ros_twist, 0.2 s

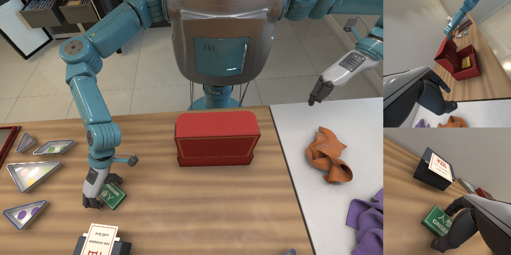R 683 -329 18, 0 0 -100, 86 -51 0, 70, tips 15 4 124, 21 88 125, 4 91 126. L 419 270 193, 6 -7 -100, -64 76 -9, 14, tips 15 -27 125, 15 -67 126, 7 -43 74. Base. Camera 808 -10 633, -52 -11 -84, -10 99 -7

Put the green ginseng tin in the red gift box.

right_twist: {linear: {x: 0.000, y: 0.000, z: 0.000}, angular: {x: 0.00, y: 0.00, z: 0.00}}
right_gripper: {position: 0.062}
right_thumb: {thumb_x: 0.000, thumb_y: 0.012, thumb_z: 0.000}
right_index: {index_x: 0.000, index_y: -0.014, index_z: 0.000}
right_middle: {middle_x: 0.000, middle_y: -0.013, middle_z: 0.000}
left_twist: {linear: {x: 0.000, y: 0.000, z: 0.000}, angular: {x: 0.00, y: 0.00, z: 0.00}}
left_gripper: {position: 0.014}
left_thumb: {thumb_x: 0.000, thumb_y: 0.000, thumb_z: 0.000}
left_index: {index_x: 0.000, index_y: 0.000, index_z: 0.000}
left_middle: {middle_x: 0.000, middle_y: 0.000, middle_z: 0.000}
cmd_vel: {linear: {x: 0.000, y: 0.000}, angular: {z: 0.00}}
